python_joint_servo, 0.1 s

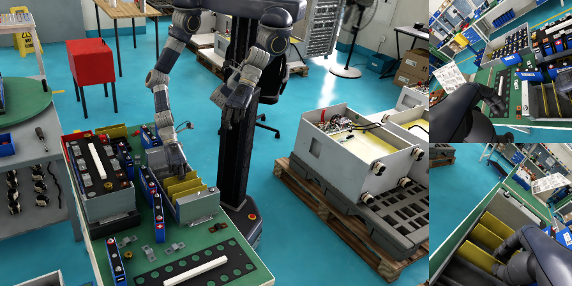R joints 18 32 -70 66 47 -41 -25, 482 58 76, 3 7 -100, 51 86 7, 0, tips 15 39 125, 24 53 126, 6 53 126, -10 42 58, -22 41 53. L joints -41 40 59 130 -22 -112 -37, 412 231 355, 0 0 -100, -100 0 0, 40, tips 15 -19 124, 24 -74 126, 6 -74 125, -10 -40 66, -21 -39 59. Torso joints 749. Base. Camera 1357 713 962, -72 -42 -55, -53 84 6
right.servo_j([0.307, 0.552, -1.218, 1.160, 0.817, -0.717, -0.433])
right.gripper.move(0.000)
right.move_thumb(0.015, 0.039, 0.125)
right.move_index(0.024, 0.053, 0.126)
right.move_middle(0.006, 0.053, 0.126)
right.move_ring(-0.010, 0.042, 0.058)
right.move_little(-0.022, 0.041, 0.053)
left.servo_j([-0.723, 0.690, 1.027, 2.266, -0.378, -1.960, -0.650])
left.gripper.move(0.040)
left.move_thumb(0.015, -0.019, 0.124)
left.move_index(0.024, -0.074, 0.126)
left.move_middle(0.006, -0.074, 0.125)
left.move_ring(-0.010, -0.040, 0.066)
left.move_little(-0.021, -0.039, 0.059)
torso.move(0.749)
base.move(0.000, 0.000, 0.000)

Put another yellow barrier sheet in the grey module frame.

right.servo_j([0.309, 0.554, -1.215, 1.150, 0.843, -0.714, -0.453])
right.move_thumb(0.017, 0.048, 0.122)
right.move_index(0.024, 0.049, 0.125)
right.move_middle(0.006, 0.050, 0.124)
right.move_little(-0.021, 0.041, 0.052)
left.servo_j([-0.723, 0.689, 1.028, 2.267, -0.378, -1.961, -0.650])
left.move_index(0.023, -0.074, 0.125)
left.move_middle(0.006, -0.075, 0.126)
